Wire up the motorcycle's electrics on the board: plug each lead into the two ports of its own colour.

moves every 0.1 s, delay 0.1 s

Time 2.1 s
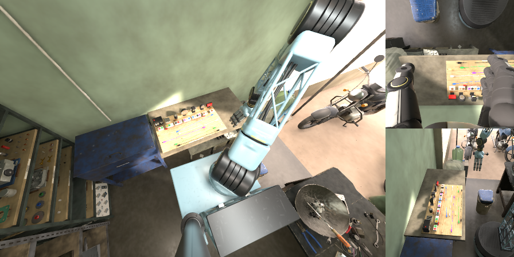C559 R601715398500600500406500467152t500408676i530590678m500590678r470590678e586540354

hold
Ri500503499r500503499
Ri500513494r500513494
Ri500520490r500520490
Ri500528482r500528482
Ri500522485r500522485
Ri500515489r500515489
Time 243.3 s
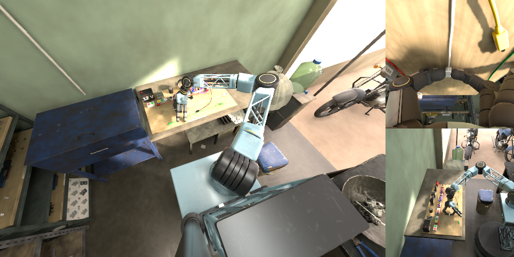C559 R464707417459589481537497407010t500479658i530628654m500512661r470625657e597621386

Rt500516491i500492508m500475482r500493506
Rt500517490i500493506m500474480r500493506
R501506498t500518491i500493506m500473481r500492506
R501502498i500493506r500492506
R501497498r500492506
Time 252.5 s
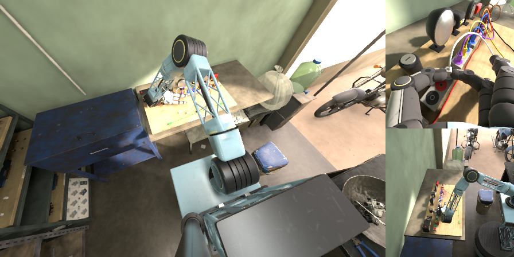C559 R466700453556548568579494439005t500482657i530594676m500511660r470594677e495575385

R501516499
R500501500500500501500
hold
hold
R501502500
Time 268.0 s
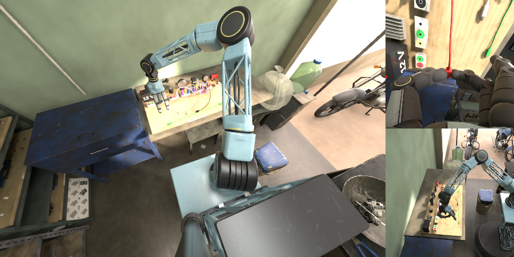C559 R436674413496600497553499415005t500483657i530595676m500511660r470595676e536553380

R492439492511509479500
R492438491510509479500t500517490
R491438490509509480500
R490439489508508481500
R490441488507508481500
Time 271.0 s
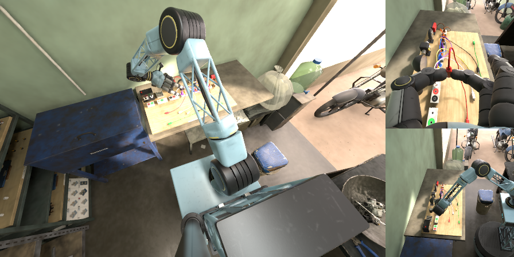C559 R466657441576554536543499410005t500483657i530590678m500511660r470591678e490549366

R489553516500478497500t500511494m500482488r500503499
R491557512501480497500t500513493i500502499m500479486r500503499e491525514
R494554508501483497500t500515492i500502499m500476484
R496546505501486498500t500516491m500474481
R498533502501489499500t500517490m500472479
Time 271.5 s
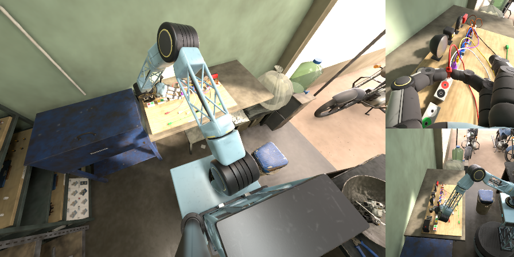C559 R460683450561550561572495431005t500483657i530593677m500511660r470594677e485561372

R500520500500493500500
R500509500500497500500m500473480
Rt500513492i500498501m500477484r500498501
Rt500510495i500495502m500482488r500495502
Rt500507497m500486492
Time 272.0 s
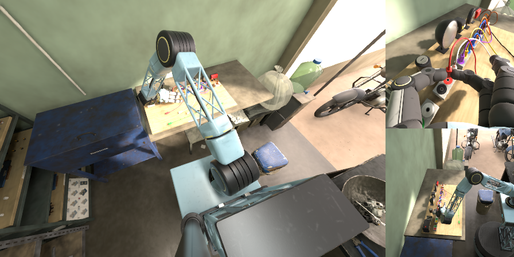C559 R459693451555548568580495440005t500483657i530594677m500511660r470594677e483566374

Ri500499500r500499500
Ri500502499r500502499
R500501499
R501503499i500503499r500503499
R501505500
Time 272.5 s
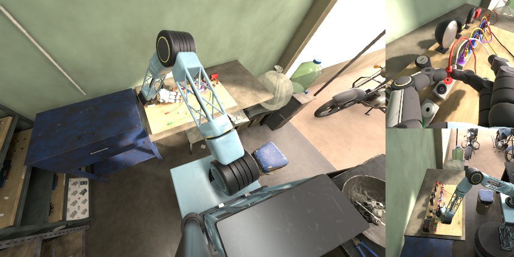C559 R459693450555548568579495440006t500482658i530592677m500511660r470592678e483566374

R500505500
R500504500
R500504499
R500505499
R500505500
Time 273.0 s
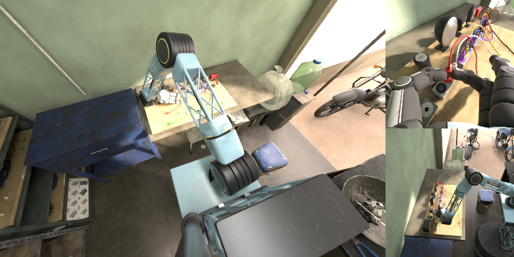C559 R459695450555548568579495440006t500482658i530594677m500511660r470594677e482567374

R501504500
R501502501
R501502501
R501502501
R501503500
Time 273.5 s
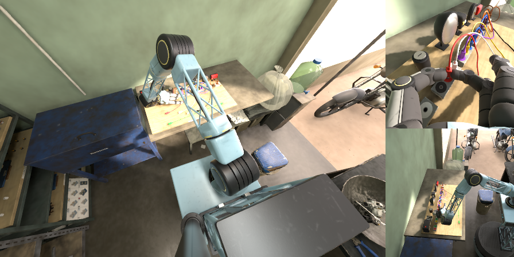C559 R460697451555548568579495440006t500482658i530594677m500511660r470594677e482569375

R500503500t500509495i500501499m500484490r500501499
R500499500t500511494m500482488
Rm500481487
hold
hold
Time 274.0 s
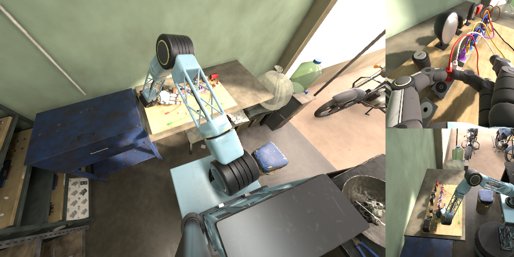C559 R460697451555548568579495440005t500482657i530594676m500511660r470594676e482569375

hold
hold
R501501500t500509495i500498501m500484490r500498501
R501503500t500507496m500487492
R500505500t500509495i500499501m500484490r500499501
R500506500t500511494i500501500m500482488r500501500
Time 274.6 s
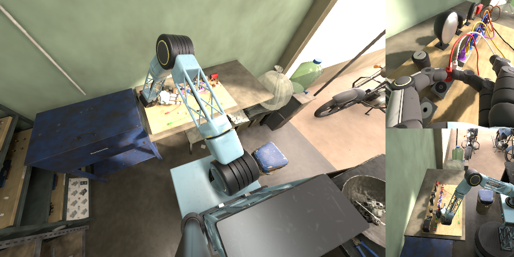C559 R460698451555548568579495440006t500482657i530594676m500511660r470593677e482569375

R501507500t500513493m500479486
R501508500t500514493m500476484
R501509500t500516491m500474481
R501510501t500517490m500472480
R501512501
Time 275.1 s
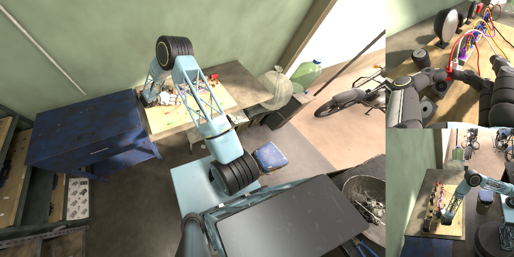C559 R459699451555548568579495439005t500483657i530594676m500511659r470594677e481570376

R501513501t500518490
R501512501
R502514500
R502515500
R500501501500500500500
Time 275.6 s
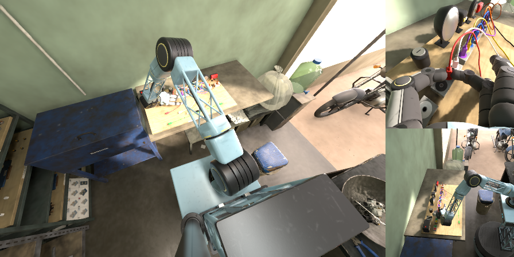C559 R459700451555548568579494439005t500483656i530594676m500511659r470595676e480572377

hold
R501502501
hold
hold
hold
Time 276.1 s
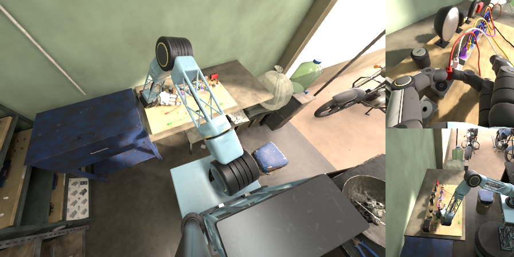C559 R459700451556548568579494439005t500483657i530594676m500511660r470595676e481571376

R502501500500500501500
R502500500m500471480
Rt500513493i500508496m500479486r500506497
Rt500504498i500519490m500494495r500518490
Rt500497501i500523486m500506500r500520488
Rt500496501i500520486m500508500r500523484
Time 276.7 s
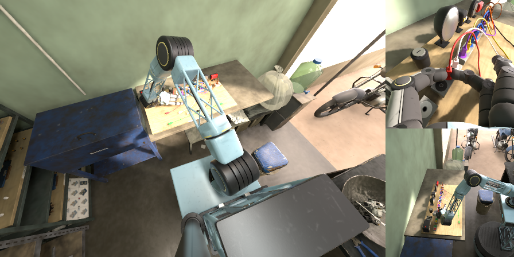C559 R460700450555549568579494439005t500483657i530602673m500511660r470600674e481571376

Rt500496501i500512490m500508501
Rt500497501i500510491m500504501r500510492
Ri500509492m500501500r500505496
Ri500505496m500499500
R499497499t500501500i500505496
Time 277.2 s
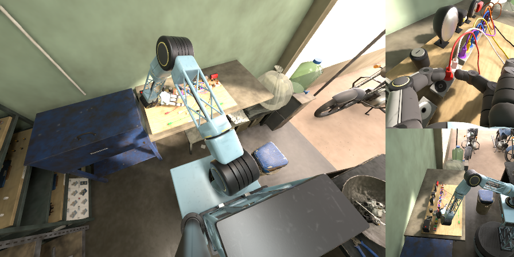C559 R460700450555549568579495439018t500479658i530620661m500519660r470624658e481571376

R498493498t500499500m500501500
R497487496m500501500
R498480495499500501500m500502500
R499469494497501504500
R503460493494502507500
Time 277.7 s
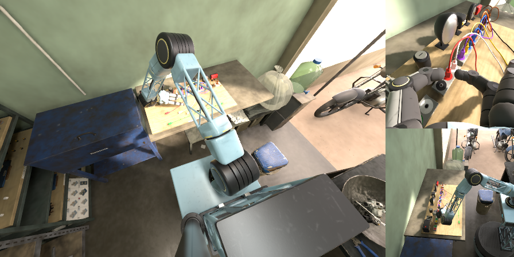C559 R459694449555549568579495440019t500478658i530623658m500520660r470625657e482566374

R508456492491503512500
R514456490488504515500
R521462489487505517500
R525472487487505517500e551459481
R527480485486505516500e549466481
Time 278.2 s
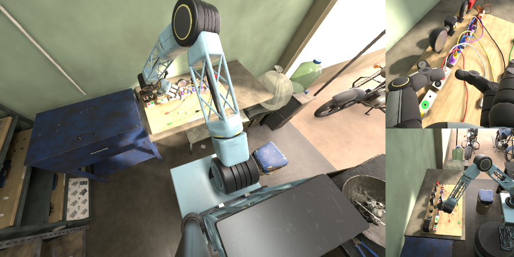C559 R464673444545571555576502435020t500478658i530623658m500521660r470625657e504542366

R527488484486505515500
R529496484487505514500
R530501484487506514500
R530504483487506513500
R531509483487505513500
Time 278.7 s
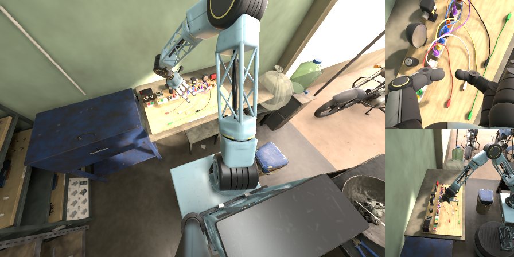C559 R479668434526591532568506427020t500478658i530623658m500521660r470625657e528529357

R532514483487505513500
R533516483487506512500
R535522480486506512500
R538527479486506512500
R538530479488504510500
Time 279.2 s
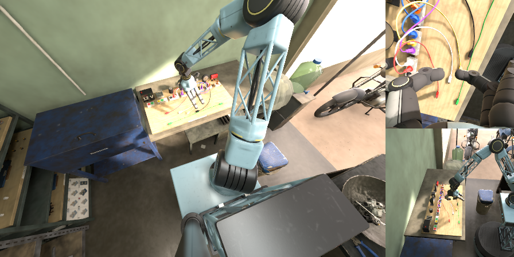C559 R495676424507599509559503419020t500478658i530623658m500521660r470625657e553530357

R533530480491503508500
R524525484494502504500
R515517491
R507510495
R503504498500500500500
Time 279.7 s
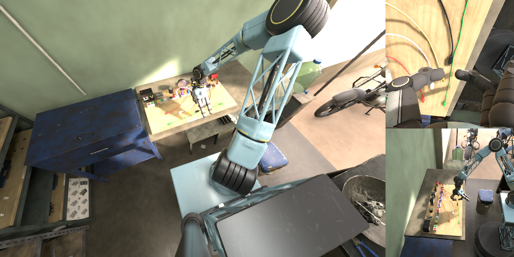C559 R510689414495600495554498416020t500478658i530623658m500521660r470625657e570538360

hold
R500499500
hold
hold
R500502500498501503500m500499500
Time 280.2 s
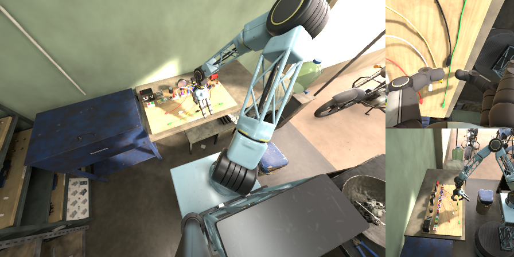C559 R511690413495600495554498416020t500478658i530623658m500521660r470625657e571538360

R499505500496502507500t500501500
R500510499493503512500
R498515498490504515500
R498520499489504516500
R498524499490504516500
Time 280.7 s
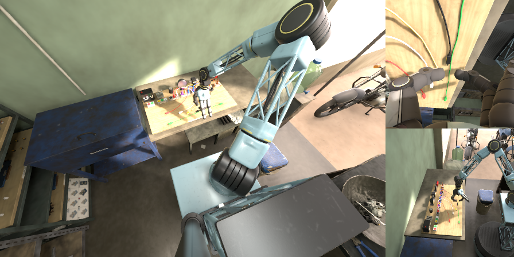C559 R509695413477596484550498413018t500478658i530623658m500520660r470625657e590554365

R499523499493503512500e539549509
R499519499496502507500e529540506
R499513499498501503500e517526504
R500507500e507511502
R500503500e501503501
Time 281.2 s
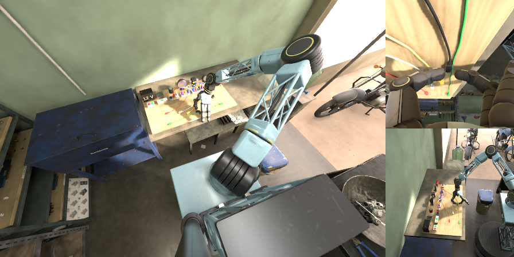C559 R508705412462589476547496412018t500478658i530623658m500520660r470625657e603572368

hold
hold
hold
Rt500502500m500497500
Rt500505500m500495500
Rm500495500
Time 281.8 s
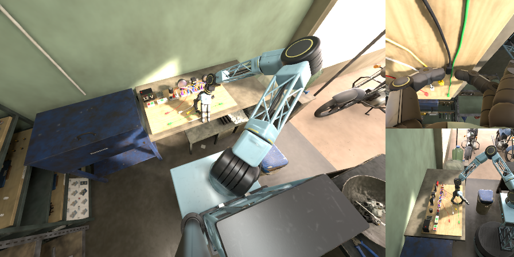C559 R508706412462589476547497412018t500479658i530623658m500519660r470625657e603572368

Rt500504500m500495500
Rt500504500m500495500
Rm500495500
Rt500504500m500495500
Rt500500499m500499499
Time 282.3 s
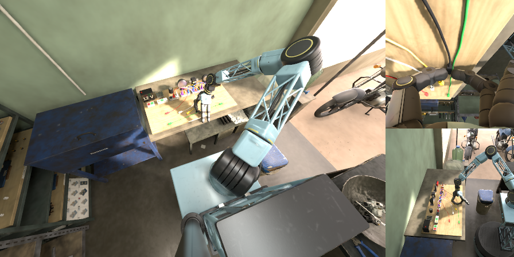C559 R508706412462589476547497412005t500484658i530623658m500512660r470625657e603572368

Rt500502497i500499500m500494496r500496503
Rt500505496i500496504m500490494r500493506
R500499500t500507495i500492506m500489493r500493506
R501495501500499500500t500507496i500492506r500492506
R503491505500497500500t500508496i500492506m500488494r500492506
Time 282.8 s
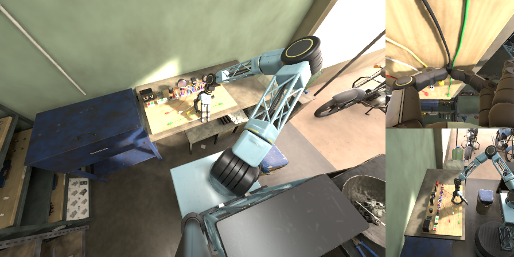C559 R508705412462589476547497412005t500484658i530616664m500512660r470619662e603572368

R507488512501494499500i500492505r500492506
R511491517502492497500i500492505r500492505
R512500519502491497500i500493504r500492505
R510508517501493498500i500492504m500488493r500492505
R507511512501496499500i500493504r500492505
